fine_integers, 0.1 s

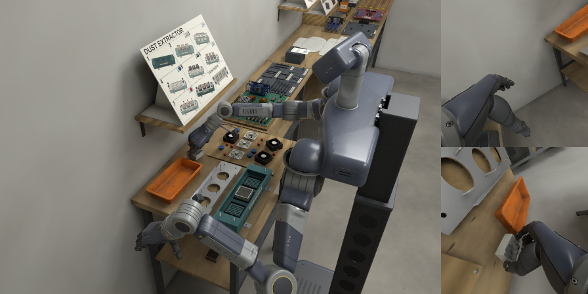R 642 -120 45, 46 -8 -88, 16 99 0, 33, tips 16 13 124, 15 79 125, 7 43 65, -10 41 57, -21 40 52. L 416 467 153, 0 0 -100, -100 0 0, 96, tips 15 12 123, 21 -106 124, 4 -106 125, -13 -107 122, -28 -104 102. Base. Camera -69 1030 1064, 36 -72 -59, -90 -45 -1
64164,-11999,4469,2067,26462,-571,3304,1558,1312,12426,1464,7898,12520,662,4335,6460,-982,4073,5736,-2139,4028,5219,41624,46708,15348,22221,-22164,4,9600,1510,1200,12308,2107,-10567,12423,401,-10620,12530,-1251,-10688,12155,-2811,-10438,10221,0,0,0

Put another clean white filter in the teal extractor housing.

59888,-10833,6314,1954,26483,-550,1822,1652,2661,12300,1623,6535,12341,662,4437,6293,-992,4096,5721,-2146,4133,5138,41609,46688,15361,22227,-22168,4,9600,1510,1200,12309,2107,-10567,12423,401,-10620,12530,-1251,-10688,12155,-2811,-10438,10221,-13,-1,1
